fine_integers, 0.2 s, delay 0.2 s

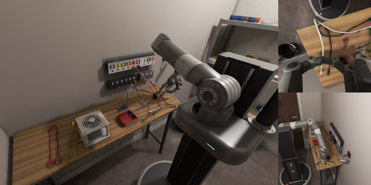R -295 -472 916, 11 -3 -99, 94 -32 12, 0, tips 0 -14 158, 30 103 173, 0 4 162, -30 95 176. Base. Camera 568 162 1562, -52 -66 -55, -81 58 7
-29534,-47244,91560,24743,17785,1062,0,0,-1426,15779,3034,10294,17343,0,385,16212,-3034,9464,17629,0,0,0

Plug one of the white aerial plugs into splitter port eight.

-28771,-44981,87797,24687,17743,1145,0,0,472,14424,3034,10802,16993,0,-2756,13345,-3034,9450,17577,1,0,-1
